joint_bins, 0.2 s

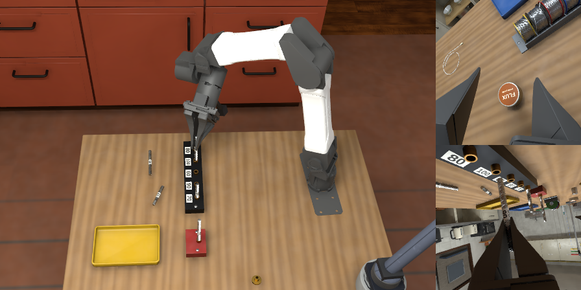R joints -34 14 104 72 35 -102, 375 -372 93, 37 74 -57, -89 45 0, 7. L joints -35 -63 165 32 56 107, 286 300 111, 82 -11 -57, -49 -64 -59, 75. Camera 461 502 1129, -10 -64 -76, -99 11 4

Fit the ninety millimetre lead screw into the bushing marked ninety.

137 128 122 138 128 124 6 128 128 128 128 128 128 255
